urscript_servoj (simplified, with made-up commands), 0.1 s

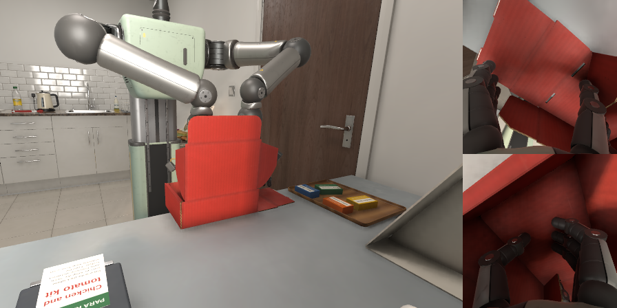R joints 82 11 -110 90 -69 -8 14, 471 -21 839, 0 0 -100, -90 44 0, 32, tips 0 -24 143, 23 26 145, 0 26 145, -23 25 145. L joints 91 29 -121 107 -65 -12 -75, 462 171 855, 5 9 -99, 48 -88 -6, 126, tips 0 74 146, 23 -74 146, 0 -74 147, -23 -74 146. Torso joints 800. Base. Camera 1075 -290 1146, -83 50 -22, 51 86 3
right: servoj([1.4285, 0.1991, -1.9165, 1.5634, -1.1961, -0.1340, 0.2424])
right: rq_move(191)
right: set_thumb([0.000, -0.024, 0.143])
right: set_index([0.023, 0.026, 0.145])
right: set_middle([0.000, 0.026, 0.145])
right: set_ring([-0.023, 0.025, 0.145])
left: servoj([1.5890, 0.5016, -2.1079, 1.8618, -1.1346, -0.2023, -1.3095])
left: rq_move(0)
left: set_thumb([0.000, 0.074, 0.146])
left: set_index([0.023, -0.074, 0.146])
left: set_middle([0.000, -0.074, 0.147])
left: set_ring([-0.023, -0.074, 0.146])
set_torso([0.800])
set_base([0.000, 0.000, 0.0000])

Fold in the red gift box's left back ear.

right: servoj([1.4129, 0.1913, -1.9292, 1.5450, -1.1816, -0.1488, 0.2383])
right: rq_move(178)
right: set_thumb([0.000, -0.029, 0.145])
right: set_index([0.023, 0.027, 0.146])
right: set_middle([0.000, 0.028, 0.146])
right: set_ring([-0.023, 0.027, 0.146])
left: servoj([1.5511, 0.3959, -2.0623, 1.7755, -1.1885, -0.1965, -1.0882])
left: set_thumb([0.000, 0.076, 0.145])
set_torso([0.799])
set_base([0.000, 0.000, 0.0001])
